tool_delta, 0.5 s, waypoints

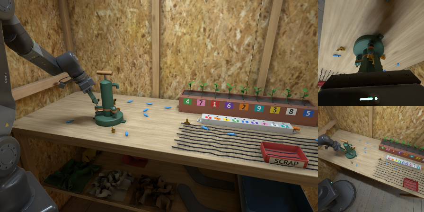R -322 361 953, 36 91 19, -46 0 89, 16. Base. Camera 1341, 0 38 93, 100 0 0

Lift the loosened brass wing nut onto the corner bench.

R590498523512500527484
